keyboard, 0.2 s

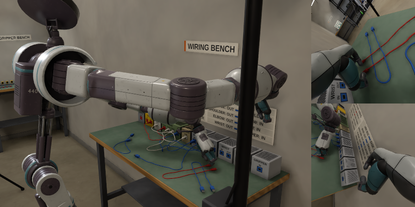R 489 434 1234, 20 98 -1, 4 0 100, 14, tips 24 34 133, 26 83 136, 9 55 93. L 273 716 1379, 28 96 7, -32 2 95, 14, tips 24 -34 133, 26 -82 135, 9 -54 92. Base. Camera 739, 0 27 96, 100 2 0

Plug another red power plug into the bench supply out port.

R> x1 L> f2
